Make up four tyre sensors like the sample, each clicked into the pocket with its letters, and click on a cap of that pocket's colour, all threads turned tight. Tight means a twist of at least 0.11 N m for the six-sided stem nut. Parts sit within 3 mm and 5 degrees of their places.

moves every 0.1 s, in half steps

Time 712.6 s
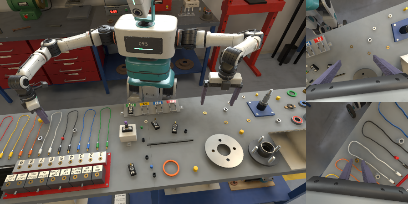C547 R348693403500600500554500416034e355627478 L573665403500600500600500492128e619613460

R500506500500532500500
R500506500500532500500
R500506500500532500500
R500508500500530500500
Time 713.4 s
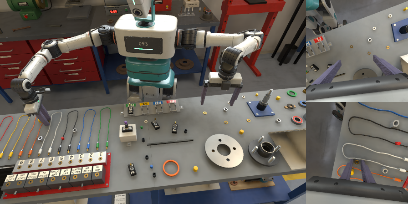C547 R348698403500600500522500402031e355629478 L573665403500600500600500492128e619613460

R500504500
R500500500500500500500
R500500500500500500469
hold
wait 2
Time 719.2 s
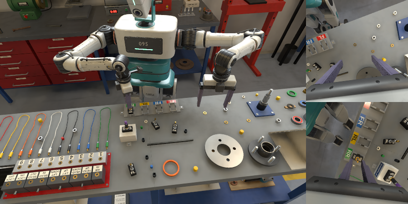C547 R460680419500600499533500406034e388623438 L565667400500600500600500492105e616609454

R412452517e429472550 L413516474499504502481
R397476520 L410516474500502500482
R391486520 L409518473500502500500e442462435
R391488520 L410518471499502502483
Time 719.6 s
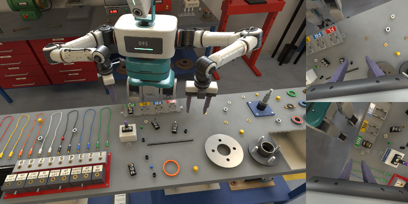C547 R438672423500600499533499406034e370620452 L545671395501600501599499490069e604601440

R393488521 L412518472499502502500
R394488520 L413520474499502502491
R391490520 L426522477499502502500
R391490520 L445524482
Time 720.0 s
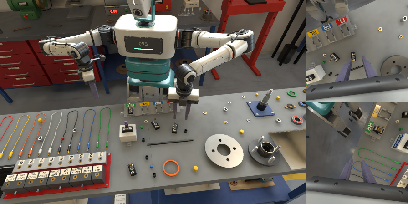C547 R415670427501600499534499406034e357621473 L527676389501600501599499488043e590598427

R391488520 L470518489
R392488519 L491512495
R394488520 L500506500
R395488518
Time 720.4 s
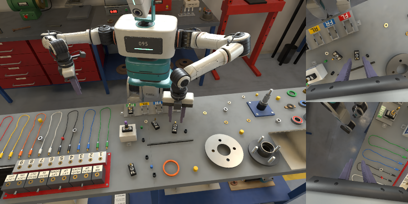C547 R394667431501600500533499406034e351622492 L523678388500600500599500488043e587599425

R413492515
R436494513
R461496507
R483498502
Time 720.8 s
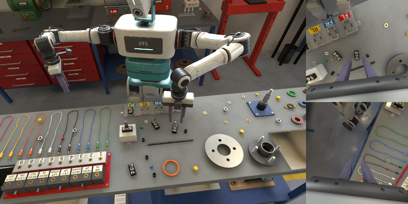C547 R376665435500600500534500406034e350622501 L523678388500600500599500488043e587599425

hold
hold
R500500500
hold
L500504500500502500500
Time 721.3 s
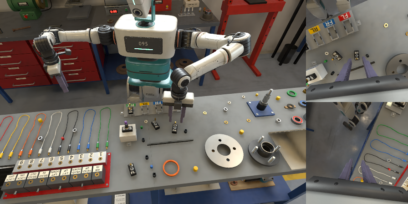C547 R375665435500600500533500406034e350622501 L523678388500600500599500488043e587599425

L499524502500506500500e497502497
L499546502500508500500
L497560500500508500500
L500564500500506500500
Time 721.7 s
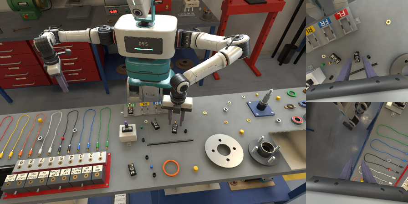C547 R375665435500600500533500406034e350623501 L522687388500600500599500483043e586602423

L500550500
L500530500499502502500
L500514500
hold
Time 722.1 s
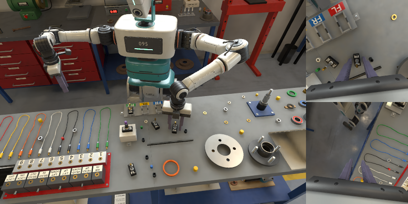C547 R375665435500600500533500406034e350622501 L523695388500600500598500481043e586605422

hold
L500500500500500500460
L500500500500500500460
L500500500500500500460
hold
L500500500500500500461
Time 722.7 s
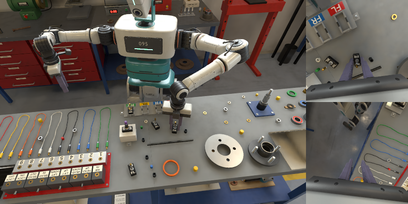C547 R375665435500600500533500406034e350622501 L523695388500600500598500481028e586605422

hold
hold
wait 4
L498474506500496500500
L493448512500492500500
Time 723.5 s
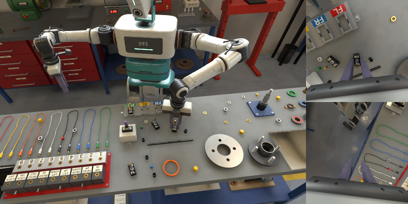C547 R376665435500600500533500406034e350623501 L522691389499600500599500483025e586604422

L477442538500488500500e495464509
L462450567501484498500e487458507
L452466582501482498500
L446484590502482501500
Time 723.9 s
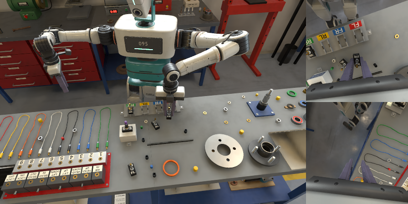C547 R375666435500600500533500406034e350622501 L514682403500600499600500495025e584597424

L443494593502480501500
L447500591502480501500e455472489
L458518571502484501500
L472536547502488501500
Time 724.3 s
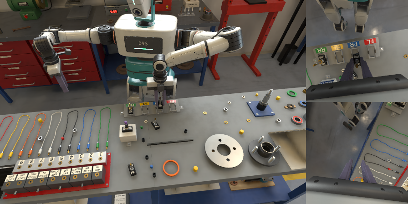C547 R375665435500600500533500406034e350622501 L504684421500600499600500508025e575591422

L487532523
L495516506
L499506502
L500502500
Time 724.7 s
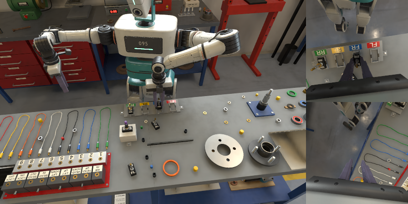C547 R375665435500600500533500406034e350622501 L502688423500600500599500510025e573593420

hold
hold
L500504500504500514500
L500508500510500526500
L500512500508500519500
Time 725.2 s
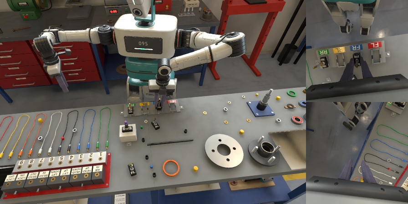C547 R375666435500600500533500406034e350622502 L502689423490599504599510510025e580597421

L500512500
L503508497
L508506493
L507506495496500492500
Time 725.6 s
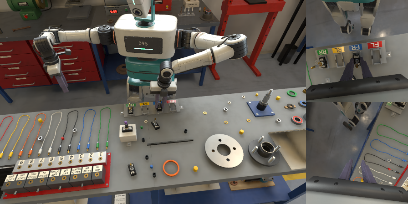C547 R375665435500600500533500406034e350622502 L503691422487599505599512510025e582599422

L503506497493500484500
L501508498492498481500
L501510498494500485500
L500514500496500492500
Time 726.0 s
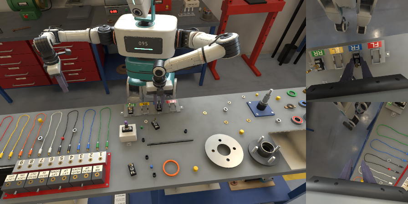C547 R375666435500600500533500406034e350622502 L503692422498600500599501510025e573596419

L500518500e481498495
L500518500
L500522500
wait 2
L501512498
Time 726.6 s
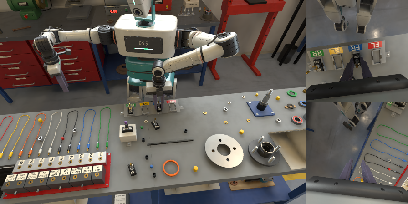C547 R376665435500600500533500406034e350622501 L502693422500600500599500510025e571595418

L501504498
L501500498
L501498498
hold
hold
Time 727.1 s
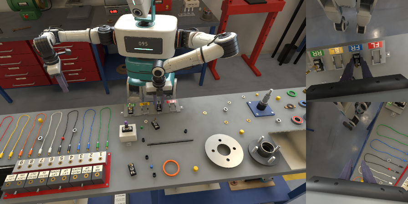C547 R375665435500600500533500406034e350622501 L502693422500600500599500510025e572595418

L500500500
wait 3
L500500500500500500511
L500498500
L501498498501500498500
hold
L500498500
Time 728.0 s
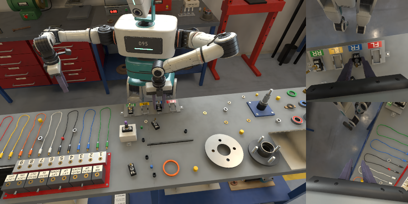C547 R375665435500600500533500406034e350622501 L503693422500600500599500510036e571595418

hold
L500492500
L500472500500496500500
L500450497500490500505
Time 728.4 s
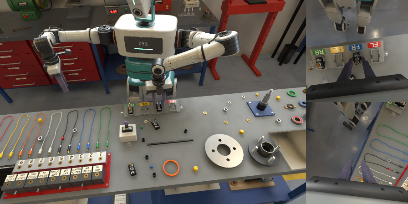C547 R375665435500600500533500406034e350622501 L502690422500600500599500512036e572594419

L497430487500482500500
L495428468500476500506
L490450443500470500500e495480509
L488474423500468500500e481492498
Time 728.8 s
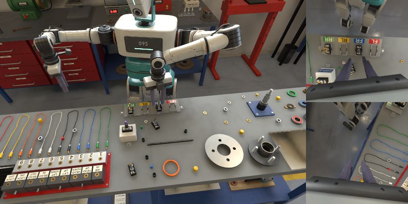C547 R376665435500600500533500406034e350622501 L501676413500600500595500532042e574589422

L486492412500468500500e476504488
L487504415500468500500
L488512426500472500500
L491516447498480499500
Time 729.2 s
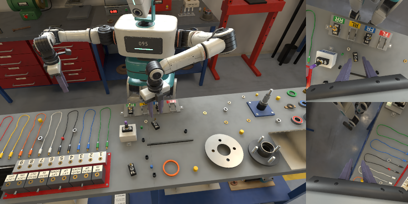C547 R375665435500600500533500406034e350622501 L498676396500600501585499552042e568591419

L496514473
L498510493497498500500
hold
hold
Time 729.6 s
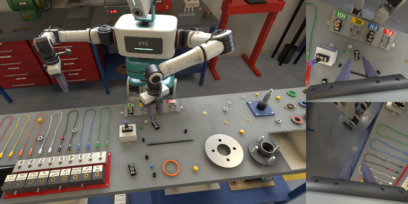C547 R376665435500600500533500406034e350622501 L498678394500600500584500554042e566592418

hold
L500524500500504500500
L500550500500508500500
L502564501500508500500
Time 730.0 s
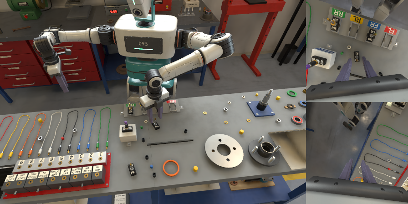C547 R375665435500600500533500406034e350622501 L498685394500600500586500551042e566595417

L500564500500506500500e492524488
L499550502500504500500
L499532502
L500514500
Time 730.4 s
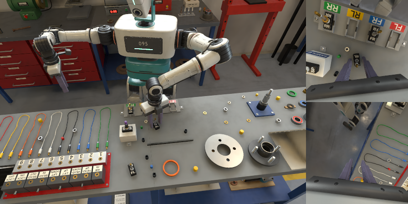C547 R375665435500600500533500406034e350622501 L498694394500600500587500549042e564599415

L500504500
hold
L500500500500502500460
L500500500500502500460
L500500500500500500460
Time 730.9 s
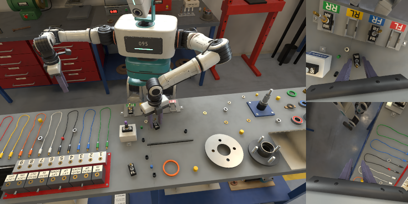C547 R375665435500600500533500406034e350622501 L498695394500600500588500548042e564600414

hold
L500500500500500500475
hold
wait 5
L499480502500502500500
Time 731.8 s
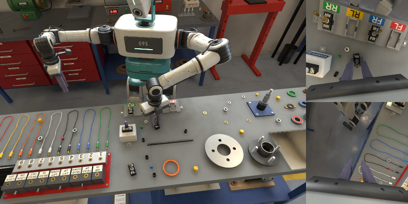C547 R375665435500600500533500406034e350622501 L498695394500600500588500548025e564600414

L497460507500508500500
L486446524500516500500
L475444544500522500500
L465460562500526500500
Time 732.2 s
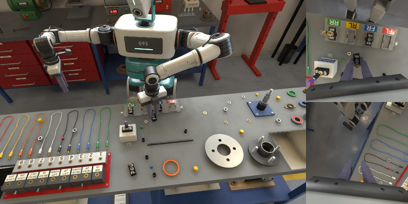C547 R375665435500600500533500406034e350622501 L493683401500600499593500536025e564595416

L457478573500528500500e469476503
L456492577503528500500e460480501
L458502574503528500500
L468520556502522501500
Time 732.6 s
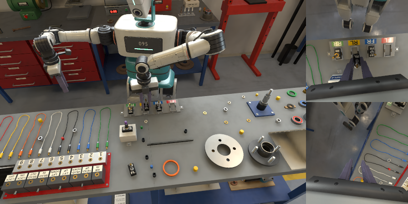C547 R375665435500600500533500406034e350623501 L484682417500600500599500516025e556591417

L480532535502514501500
L492528517502508501500
L497516503
L500506500
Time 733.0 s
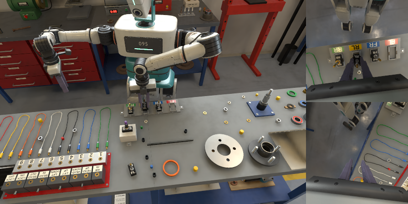C547 R376665435500600500533500406034e350622501 L483688420500600500599500511025e553593415

hold
hold
hold
L499504502504500514500
L499508502508500525500
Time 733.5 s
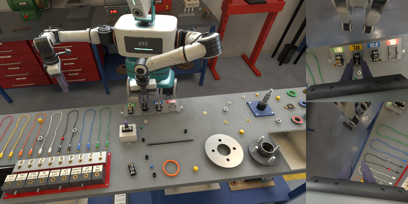C547 R375666435500600500533500406034e350622501 L482688421496600502599504511025e556594415

L500512500508500519500
L500514500
L503510497
L507504495498500499500
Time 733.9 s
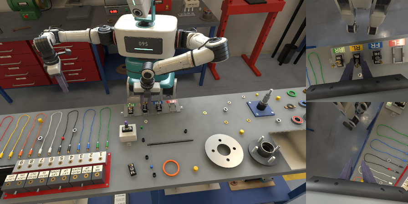C547 R375666435500600500533500406034e350622501 L483690421488599505599512511025e562598414

L507504495496500492500
L503506497494500485500
L501508498492500481500
L500510500494500485500
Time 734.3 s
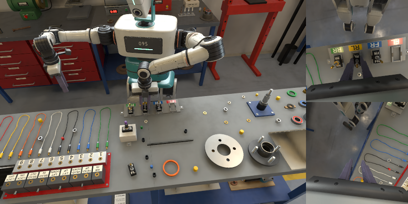C547 R375666435500600500533500406034e350622501 L483691420496600501599503510025e555596414

L500514500496500492500
L499518502
L500516500
L500520500e491504498
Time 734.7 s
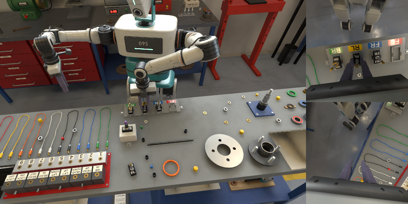C547 R376665435500600500533500406034e350622501 L483693420500600499599500510025e551596414

L500522500
L500518500
L500512500
L500504500
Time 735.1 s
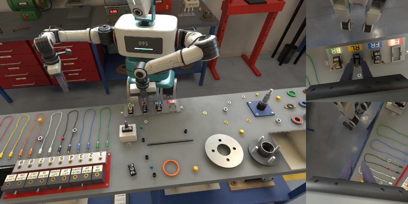C547 R376666435500600500533500406034e350622502 L483693420500600500599500510025e551596414

L500500500
L500498500
L500496500
hold
hold
L500500500
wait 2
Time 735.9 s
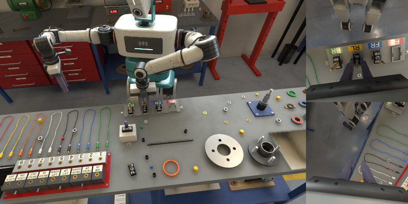C547 R375665435500600500533500406034e350622501 L483693420500600500599500510025e551596414

hold
L500500500500500500511
L500498500
hold
hold
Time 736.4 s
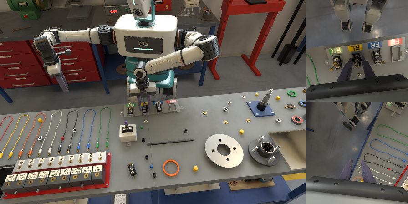C547 R375665435500600500533500406034e350622501 L483693420500600500599500510036e551595414

L500498500
hold
L500490500
L500468500500498500500
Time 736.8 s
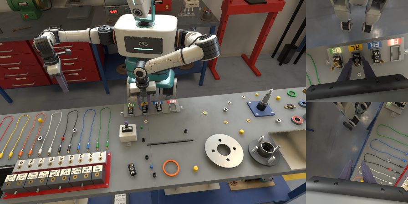C547 R375665435500600500533500406034e350622501 L482691420500600500599500510036e552595414

L504440501500496500500
L516416500500496500500
L537418496501494498500
L570448492501492498500e577478529
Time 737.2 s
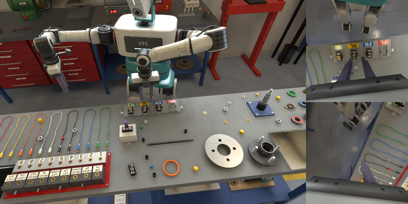C547 R375665435500600500533500406034e350622501 L486676420500600500599500514036e559589418

L596480493500492500500e597494532
L607500491500492500500e606510534
L608508490501492498500e605522539
L608512490501492498500e602528546
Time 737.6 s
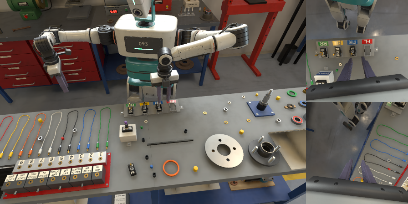C547 R375666435500600500533500406034e350622501 L512674418499600500598501521036e582590426

L610512491501492498500e600536555
L610510491500492497500e592540561
L608510490500492497500e585544566
L608510490500492497500e580552572
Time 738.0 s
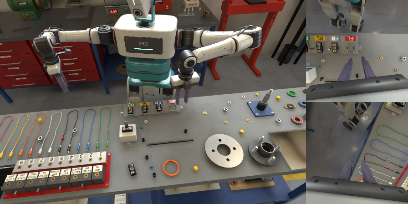C547 R375665435500600500533500406034e350622501 L535676415499600500596501526036e604599440

L610512494500492497500e571556578
L611512500500492497500
L609510508500492497500
L606512521500492497500
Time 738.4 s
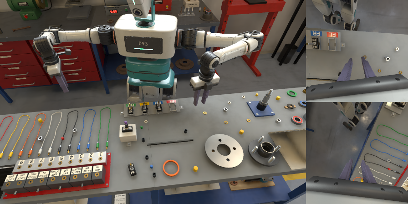C547 R375665435500600500533500406034e350622502 L556678416499600500595501531036e619614459

L606512531501492496500
L606510534501492496500
L605510536501492498500
L604510537501492498500e498562591
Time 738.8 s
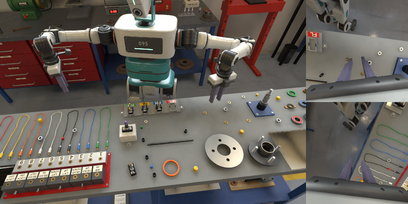C547 R375665435500600500533500406034e350622502 L581681424498600500593502538036e624633481

L604512540501492496500e494534590
L605514539501492496500e491510588
L595522533500494497500e490490579
L571538524500494497500e491480562
